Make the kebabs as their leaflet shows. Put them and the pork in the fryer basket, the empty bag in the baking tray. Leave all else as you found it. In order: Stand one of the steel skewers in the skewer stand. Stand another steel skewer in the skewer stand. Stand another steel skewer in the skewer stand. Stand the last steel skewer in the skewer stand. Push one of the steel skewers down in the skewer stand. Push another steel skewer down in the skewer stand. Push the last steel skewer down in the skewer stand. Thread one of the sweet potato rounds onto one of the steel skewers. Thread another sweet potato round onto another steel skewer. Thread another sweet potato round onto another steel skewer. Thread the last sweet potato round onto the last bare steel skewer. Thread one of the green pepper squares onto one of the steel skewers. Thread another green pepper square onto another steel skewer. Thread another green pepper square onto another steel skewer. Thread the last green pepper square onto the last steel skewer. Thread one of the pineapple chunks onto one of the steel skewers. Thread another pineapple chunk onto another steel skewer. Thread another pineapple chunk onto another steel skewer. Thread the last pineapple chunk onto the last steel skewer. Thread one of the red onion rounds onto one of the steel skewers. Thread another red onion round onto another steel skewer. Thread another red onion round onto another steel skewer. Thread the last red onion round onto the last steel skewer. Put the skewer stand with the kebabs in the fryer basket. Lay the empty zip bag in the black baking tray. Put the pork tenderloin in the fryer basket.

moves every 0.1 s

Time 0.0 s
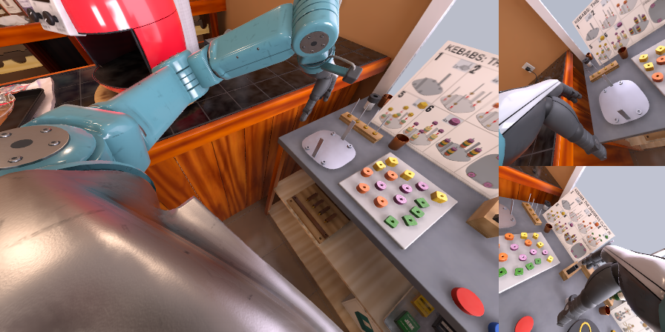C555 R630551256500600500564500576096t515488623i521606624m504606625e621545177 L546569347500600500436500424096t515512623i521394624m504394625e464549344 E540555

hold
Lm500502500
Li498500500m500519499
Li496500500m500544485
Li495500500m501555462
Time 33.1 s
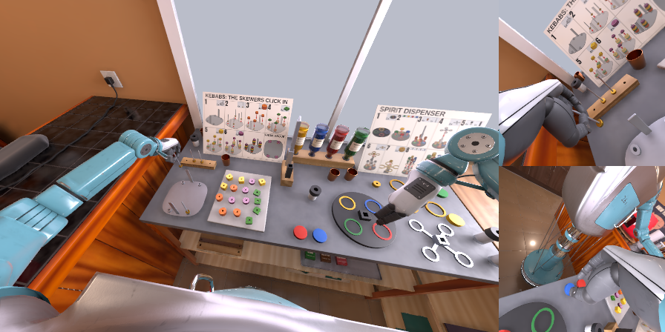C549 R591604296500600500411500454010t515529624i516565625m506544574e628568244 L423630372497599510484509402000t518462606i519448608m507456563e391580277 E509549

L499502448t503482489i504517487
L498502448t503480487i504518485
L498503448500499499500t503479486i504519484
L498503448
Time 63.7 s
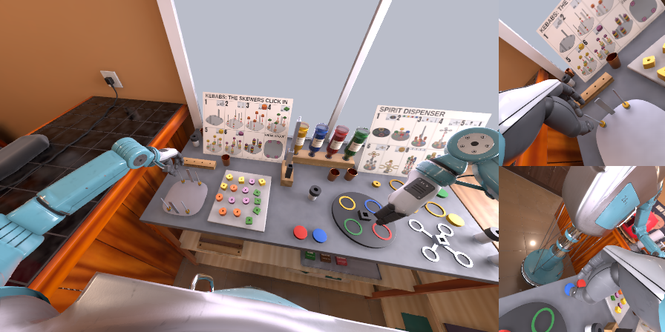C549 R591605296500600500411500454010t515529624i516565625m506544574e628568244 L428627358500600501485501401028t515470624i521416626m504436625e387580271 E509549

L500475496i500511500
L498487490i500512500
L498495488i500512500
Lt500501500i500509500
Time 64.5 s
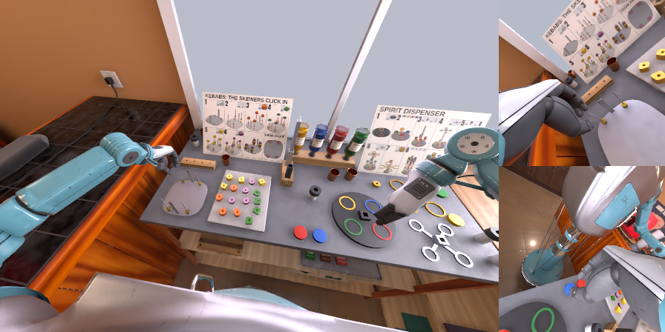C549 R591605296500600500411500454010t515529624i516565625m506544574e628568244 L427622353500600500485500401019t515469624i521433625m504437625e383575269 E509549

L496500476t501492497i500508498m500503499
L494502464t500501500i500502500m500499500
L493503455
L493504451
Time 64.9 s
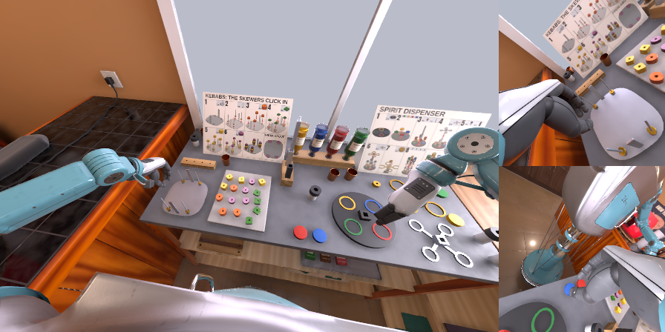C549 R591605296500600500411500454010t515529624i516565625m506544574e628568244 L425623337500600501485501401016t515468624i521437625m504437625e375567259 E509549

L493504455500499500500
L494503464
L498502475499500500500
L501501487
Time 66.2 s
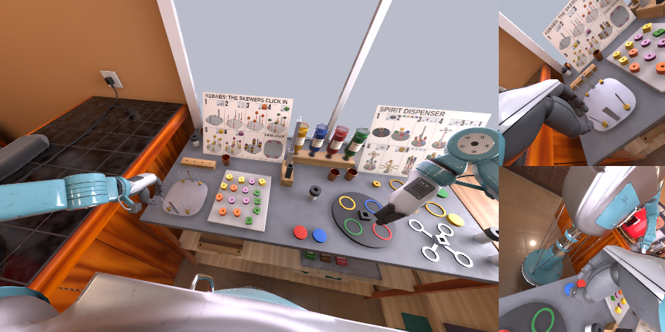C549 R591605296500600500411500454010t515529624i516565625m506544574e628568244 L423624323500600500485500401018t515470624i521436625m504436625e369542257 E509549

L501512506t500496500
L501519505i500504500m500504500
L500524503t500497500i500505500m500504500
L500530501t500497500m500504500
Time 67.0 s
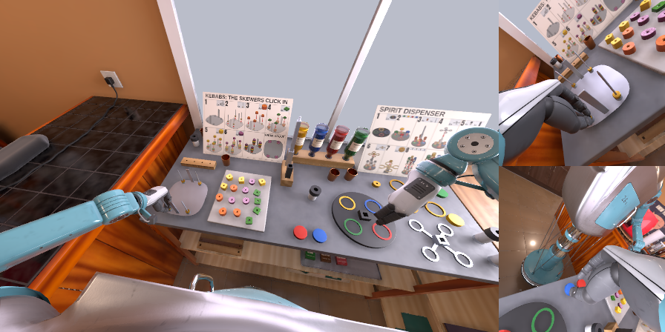C549 R591605296500600500411500454010t515529624i516565625m506544574e628568244 L423646325500600500485500401000t516462624i521448626m504448625e375571248 E509549

L499515498t499496500
L498512496
L497514495m500498501
L498514495t501495498i500502499m500501500
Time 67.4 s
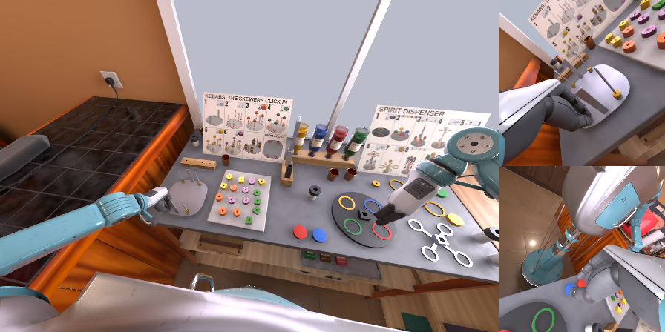C549 R591605296500600500411500454010t515529624i516565625m506544574e628568245 L423647326500600502485502401000t514461625i521451625m504451624e376573248 E509549

L498513495
L499508496
L499503496t501495498i500503499
L500502497t501491497i500506498m500502499
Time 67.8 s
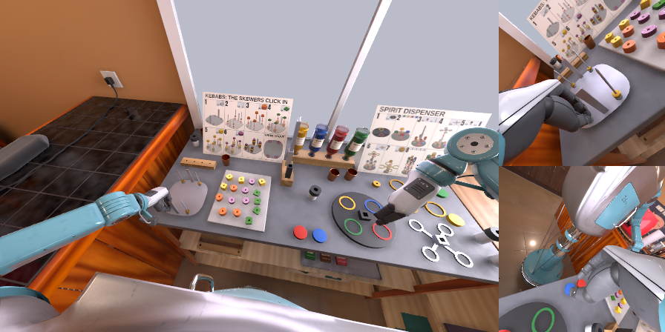C549 R591605296500600500411500454010t515529624i516565625m506544574e628568244 L423646325500600501485501401000t516458623i521451625m504451625e376573248 E509549

L500502497t501490497i499508497
Li499508497
hold
hold
L500501499t502496498i500503498m500497500
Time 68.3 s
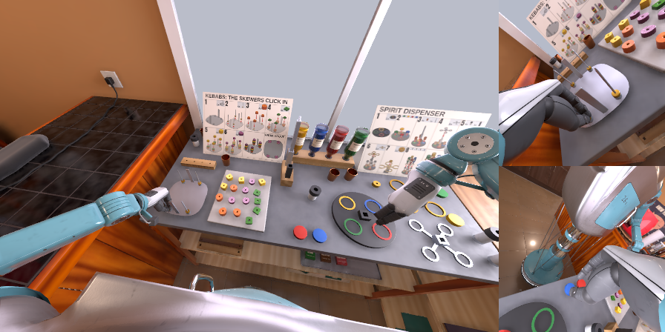C549 R591605296500600500411500454010t515529624i516565625m506544574e628568244 L423646325500600501485501401000t513457623i521450625m504452624e376573248 E509549

L500500499t502506500i500493500m500490501
L500498499t502512501i500487501m500489501
L500493500t501512501i500486501m500487501
L501482500t500508501i500491500m500489501
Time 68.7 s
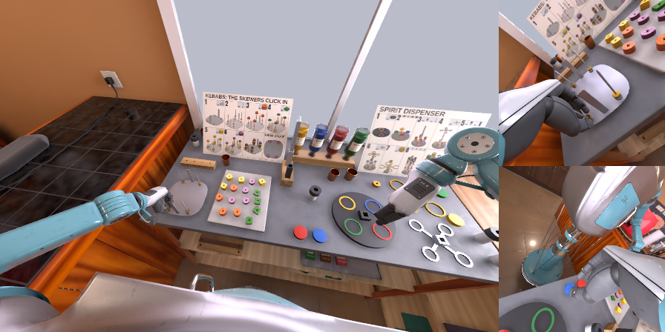C549 R591605296500600500411500454010t515529624i516565625m506544574e628568244 L423644325500600500485500401014t515468624i521438626m504439625e375572248 E509549

L500471500m500494501
L499461500m500499500
L499455500m500501500e486451513
L501462500e490453515
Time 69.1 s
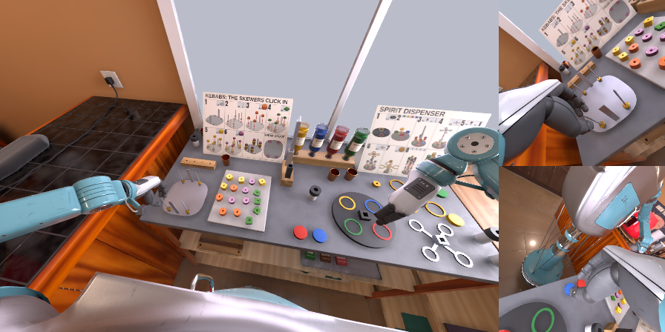C549 R591605296500600500411500454010t515529624i516565625m506544574e628568244 L423628325500600500485500401019t515470624i521436625m504436625e370558252 E509549

L503474500e495467511
L508486499e500496503
L515495497e504522497
L528501495e511547496
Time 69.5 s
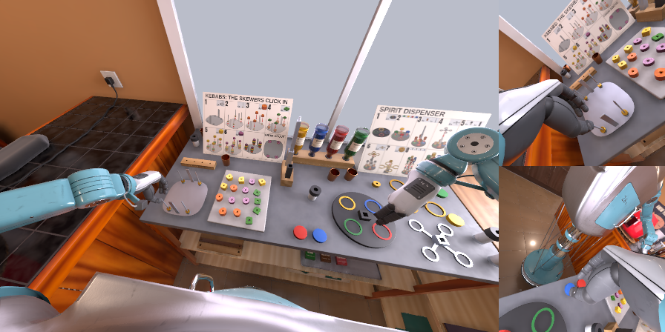C549 R591605296500600500411500454010t515529624i516565625m506544574e628568244 L428623324500600500485500401019t515470624i521436625m504436625e370554254 E509549

L538503494e519559499
L538504495
L531503496
L517502497
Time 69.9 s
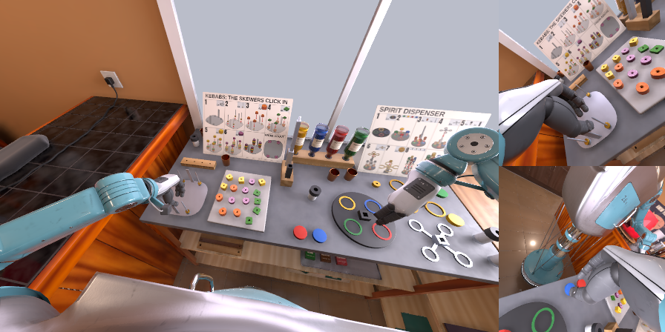C549 R591605296500600500411500454010t515529624i516565625m506544574e628568244 L442624322500600500485500401019t515470624i521436625m504436625e378575254 E509549

L506501499
hold
hold
hold
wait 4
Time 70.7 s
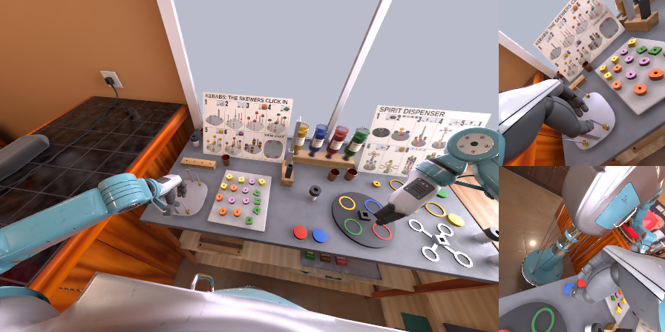C549 R591605296500600500411500454010t515529624i516565625m506544574e628568244 L443624322500600500485500401019t515470624i521436625m504436625e379577255 E509549

L499507500t500495500i500505500m500505500
L499515500
L500523500t500495500i500505500m500505500
L500528500t500495500i500505500m500505500
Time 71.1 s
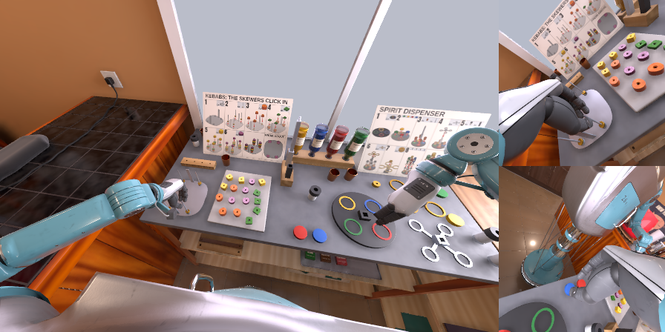C549 R591605296500600500411500454010t515529624i516565625m506544574e628568244 L443631322500600500485500401009t515465624i521441625m504441625e380579253 E509549

L500531500t500496500i500505500m500505500
L500531500t500495500i500505500m500505500
L500528500t500495500i500506500m500505500
L500523500t500495500m500504500
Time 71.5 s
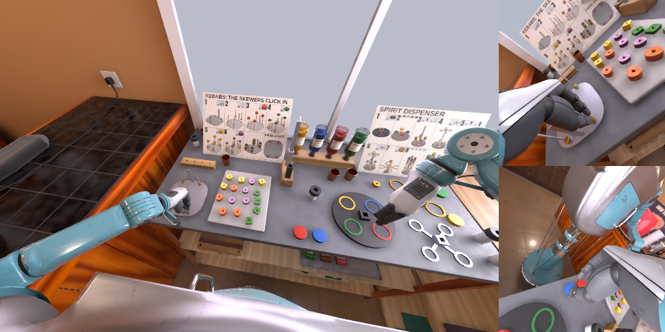C549 R591605296500600500411500454010t515529624i516565625m506544574e628568244 L442644322500600500485500401000t515460625i521447626m504447625e384585250 E509549

L500518498t500497499i500503499m500502500
L498514498t501492498i500506498m500503499
L498512497
L497514496t500494498
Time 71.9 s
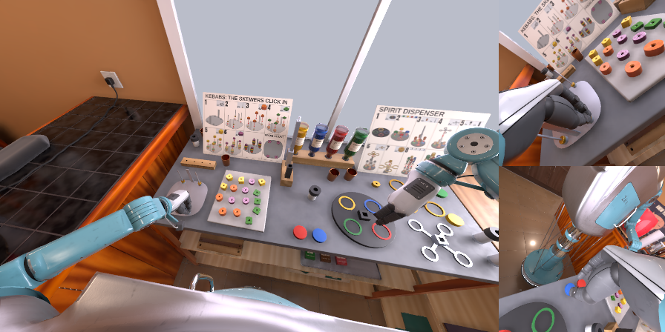C549 R591605296500600500411500454010t515529624i516565625m506544574e628568244 L442647323500600502485502401000t516458625i521450625m504451624e384586249 E509549

Lt501490496i499506497m500502499
L498512495t501488495i499507497
L499507496
L500502498
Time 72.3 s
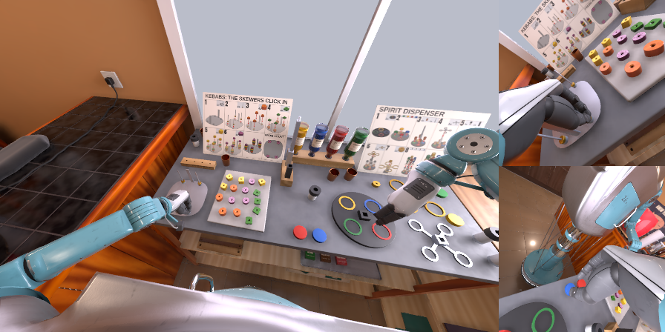C549 R591605296500600500411500454010t515529624i516565625m506544574e628568244 L442647322500600501485502401000t516456624i521449625m504452624e384586249 E509549

L500501499
L500501499
hold
hold
L500501500t502490497
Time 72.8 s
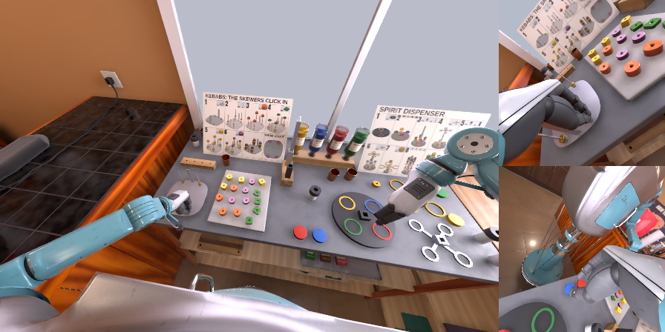C549 R591605296500600500411500454010t515529624i516565625m506544574e628568244 L442647322500600500485500401000t514456623i521449625m504452624e385586249 E509549

L500500500t502496498i499503498m500497500
L500497500t502506500i500493500m500489501
L500492500t502513501i500488500
L500481501t501515501m500487501
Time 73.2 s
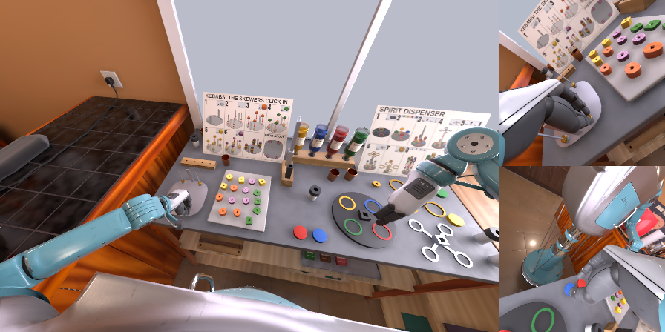C549 R591605296500600500411500454010t515529624i516565625m506544574e628568244 L443644322500600500485500401006t515464624i521441625m504443624e384586249 E509549

L500470500t500510501i500492500m500491501
L500459500i500497500m500495501e488481511
L500455501t500501500e488479513
L500463501
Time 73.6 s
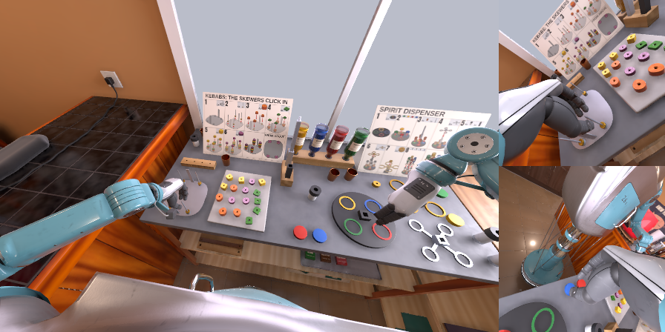C549 R591605296500600500411500454010t515529624i516565625m506544574e628568244 L442627322500600500485500401019t515470624i521436625m504436625e380579253 E509549

L501475503
L502486510
L503494519
L505500533
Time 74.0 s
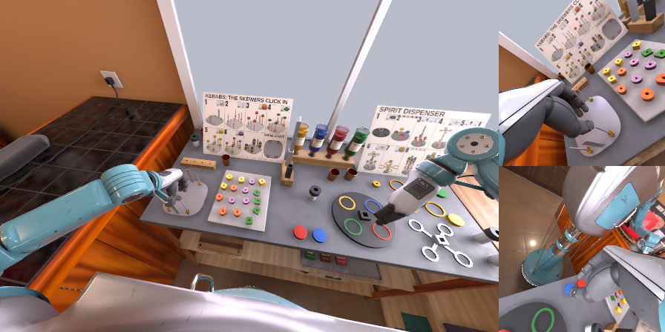C549 R591605296500600500411500454010t515529624i516565625m506544574e628568244 L443622328500600500485500401019t515470624i521436625m504436625e381578258 E509549

L507503545
L508504552
L508504552
L507503544
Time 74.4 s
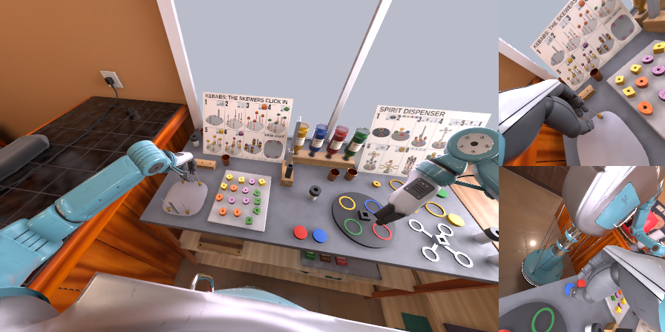C549 R591605296500600500411500454010t515529624i516565625m506544574e628568244 L446624349500600499485499401019t515470624i521436625m504436625e392585271 E509549

L505502532
L503501518
hold
hold
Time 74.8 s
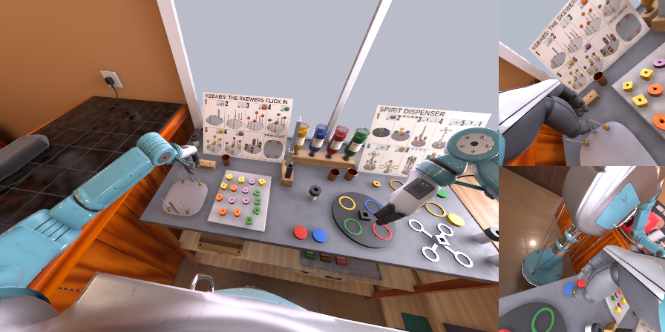C549 R591605296500600500411500454010t515529624i516565625m506544574e628568244 L448624356500600500485500401019t515470624i521436625m504436625e397587277 E509549

hold
hold
hold
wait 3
L499507500t500495500i500504500m500505500
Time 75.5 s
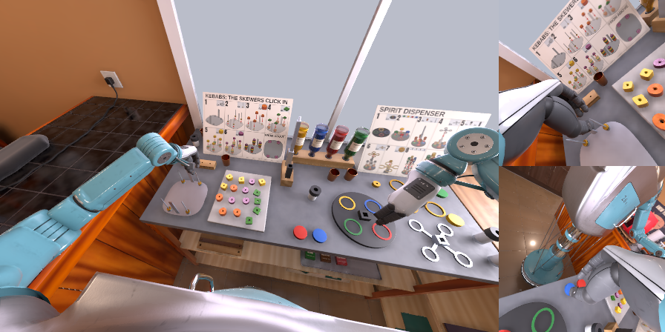C549 R591605296500600500411500454010t515529624i516565625m506544574e628568244 L448624356500600500485500401019t515470624i521437625m504436625e397587276 E509549

L499515500
L500524500i500505500m500505500
L500529500t500496500i500505500m500506500
L500531500t500496500i500505500m500505500
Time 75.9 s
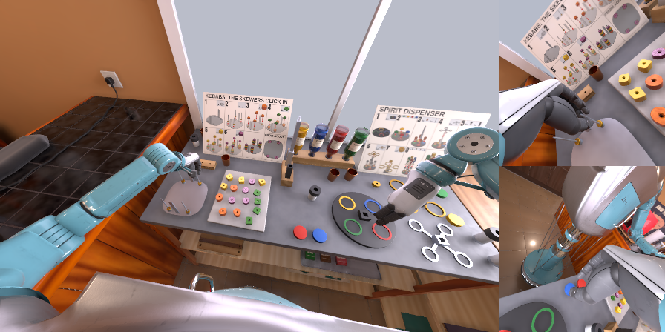C549 R591605296500600500411500454010t515529624i516565625m506544574e628568244 L447635356500600500485500401006t516464624i521443625m504443626e398589274 E509549

L500531500t499496500i500505500m500506500
L500529500t499496500i500505500m500505500
L500525499t500496500i500505500
L499518499t500496500
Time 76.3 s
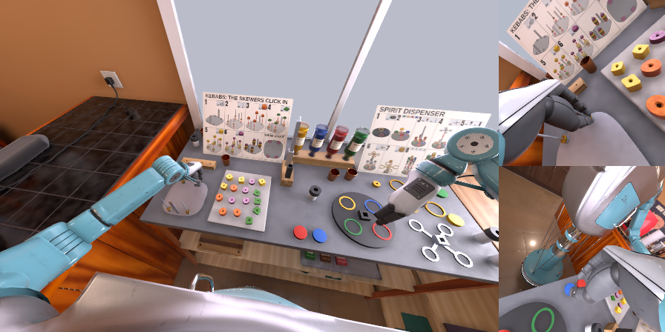C549 R591605296500600500411500454010t515529624i516565625m506544574e628568244 L447646355500600500485500401000t515460624i521448626m504449626e401593272 E509549

L498513498t500497499i500503499m500502499
L498512497t501492497i499505498m500502499
L498515496t501495498i500503499m500501500
L498514495498500500500m500502500
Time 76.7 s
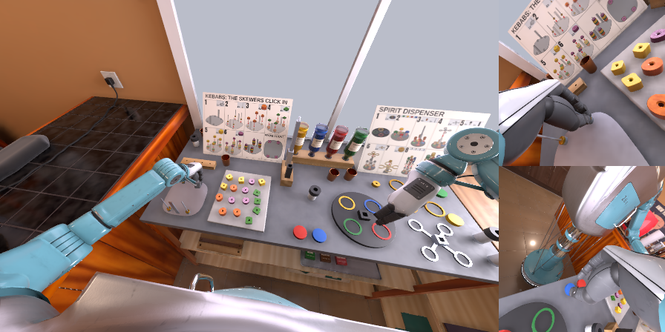C549 R591605296500600500411500454010t515529624i516565625m506544574e628568245 L447647357501600502485502401000t515458624i521451625m504452624e401594272 E509549

L497513495t501493498i500504499m500502500
L499508496t501489496i499507497m500503499
L500502498
hold
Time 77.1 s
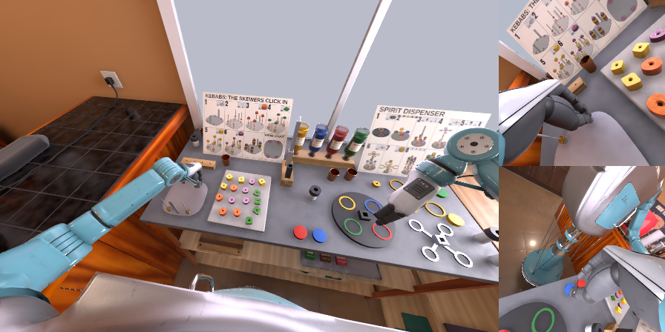C549 R591605296500600500411500454010t515529624i516565625m506544574e628568244 L447647356501600501485501401000t515457623i521450625m504454624e401593272 E509549

L500502499
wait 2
L500501500
L500500500t501499499i500499499m500493501
L500498500t501516501i501481502m500478503
L500493500t501527502i501476501m498467504
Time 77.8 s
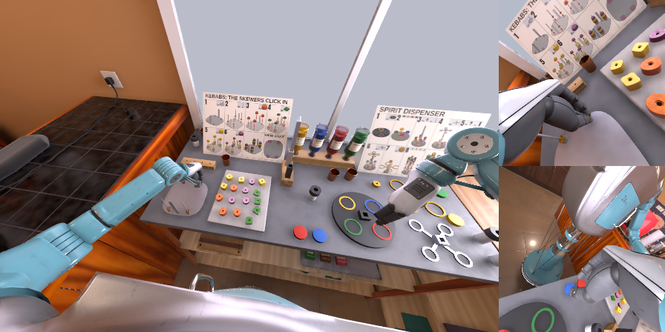C549 R591605296500600500411500454010t515529624i516565625m506544574e628568244 L447646356500600500485500401000t514459623i521446625m504447625e401593272 E509549

L500481500t501526501i500476500m500476500
L500470500i499486499m501486499
L499462500m501496498e489486508
L500459500
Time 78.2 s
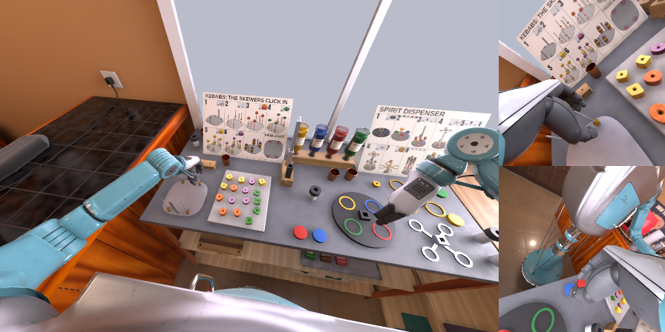C549 R591605296500600500411500454010t515529624i516565625m506544574e628568244 L447635356500600500485500401047t515484624i521422626m504421626e398590274 E509549

L502466498
L504477495
L509488490500499500500
L515496483
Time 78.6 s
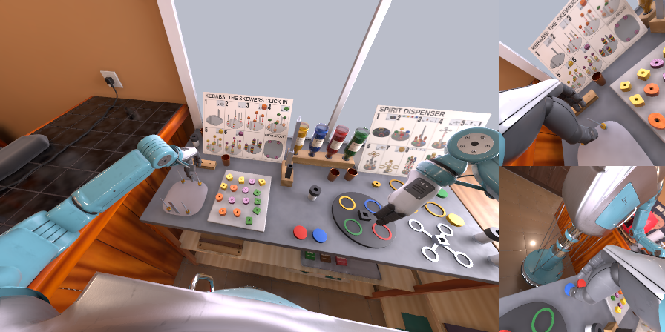C549 R591605296500600500411500454010t515529624i516565625m506544574e628568244 L449624353500600500486500401049t515485624i521421626m504421625e397587275 E509549

L523506474500498500500
L529514467500497500500
L533519463499497500500
L534521462499497500500
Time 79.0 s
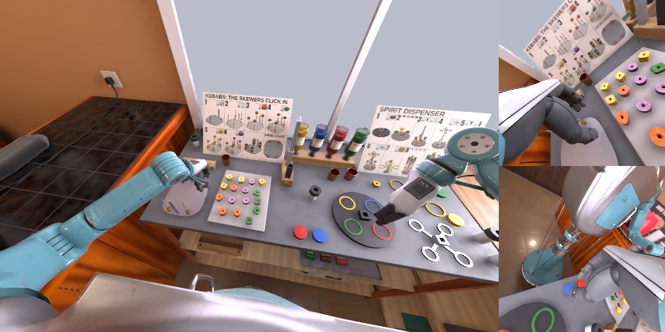C549 R591605296500600500411500454010t515529624i516565625m506544574e628568244 L461629340501600500489500401049t515485624i521421626m504421625e401594271 E509549

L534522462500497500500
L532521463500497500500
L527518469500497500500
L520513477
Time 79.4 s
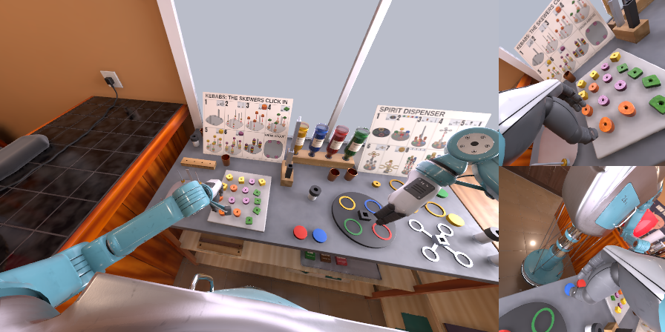C549 R591605296500600500411500454010t515529624i516565625m506544574e628568244 L474637325501600500494500400049t515485624i521421626m504421625e410602264 E509549

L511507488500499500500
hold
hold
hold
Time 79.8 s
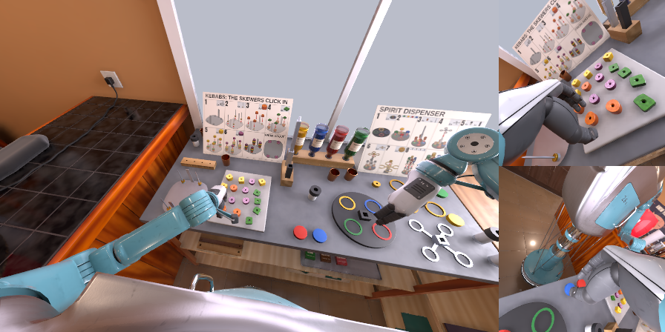C549 R591605296500600500411500454010t515529624i516565625m506544574e628568244 L477639322501600500495500400049t515485624i521421626m504421625e412604262 E509549

hold
hold
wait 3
L501500507
L502501514e504498511
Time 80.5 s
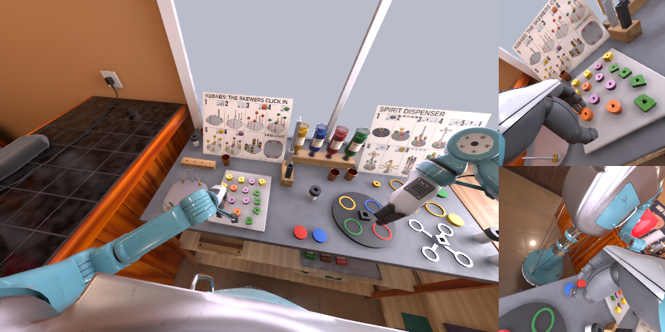C549 R591605296500600500411500454010t515529624i516565625m506544574e628568244 L477639323501600500495500400049t515485624i521421626m504421625e412604263 E509549

L502501516
L502500514
L501500508
hold
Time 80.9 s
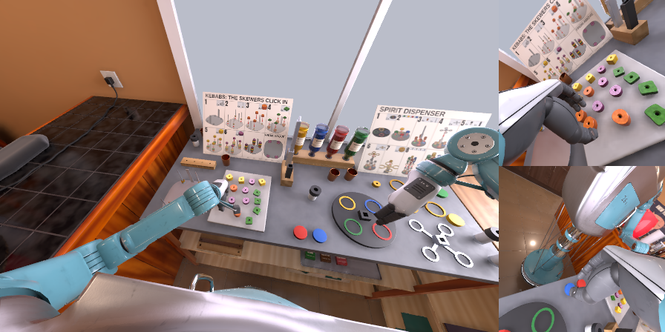C549 R591605296500600500411500454010t515529624i516565625m506544574e628568244 L478639329500600500495500400049t515485624i521421626m504421625e414603267 E509549

L500500500
hold
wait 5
L507500496499501501500
L514500492499503501500
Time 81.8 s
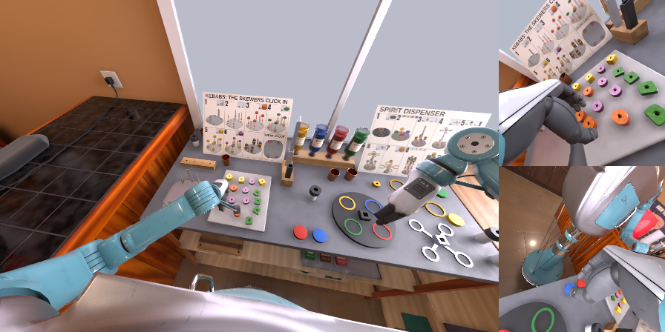C549 R591605296500600500411500454010t515529624i516565625m506544574e628568244 L479639328500600500494500400049t515485624i521421626m504421625e415603267 E509549

L522500488500505500500
L525500485500506500500
L523500486500505500500
L517499491500503500500
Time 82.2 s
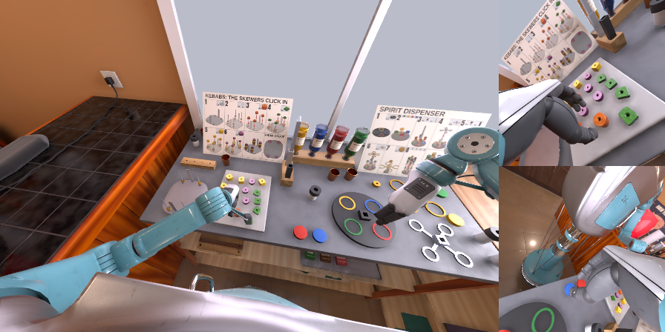C549 R591605296500600500411500454010t515529624i516565625m506544574e628568244 L488639323500600500487500401049t515485624i521421626m504421625e420606267 E509549

L509500495500502500500
hold
hold
hold
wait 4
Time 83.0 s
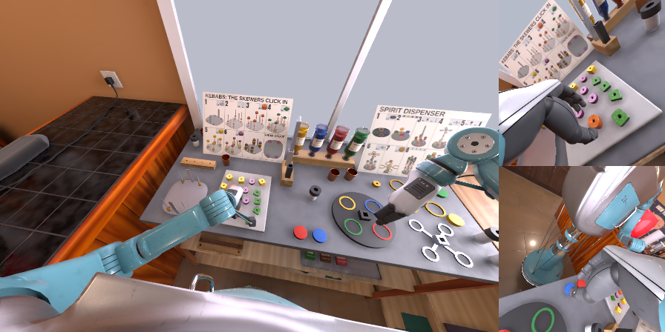C549 R591605296500600500411500454010t515529624i516565625m506544574e628568244 L490639321500600500485500401049t515485624i521421626m504421625e422606267 E509549

hold
L500507500t500494500i500506500m500505500
L500514500
L500519500i500506500m500505500
